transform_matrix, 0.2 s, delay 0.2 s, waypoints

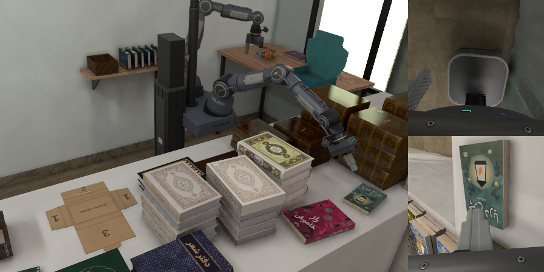R 180 -946 877, 11 -69 -71, -12 70 -70, 0. L 443 46 1035, 0 0 -100, 0 -100 0, 110. Base. Camera -1078 -1650 1717, 50 71 -49, 83 -55 5
right matrix: -0.987 -0.125 0.105 0.180 -0.163 0.703 -0.692 -0.946 0.012 -0.700 -0.714 0.877; gripper: 0.000
left matrix: 1.000 0.000 -0.002 0.443 0.000 -1.000 0.001 0.046 -0.002 -0.001 -1.000 1.035; gripper: 0.110
base: 0.000 0.000 0.000

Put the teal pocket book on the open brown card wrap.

right matrix: -0.988 -0.113 0.109 0.186 -0.157 0.717 -0.680 -0.978 -0.002 -0.688 -0.725 0.841; gripper: 0.001
left matrix: 1.000 0.000 -0.001 0.444 0.000 -1.000 0.001 0.046 -0.001 -0.001 -1.000 1.035
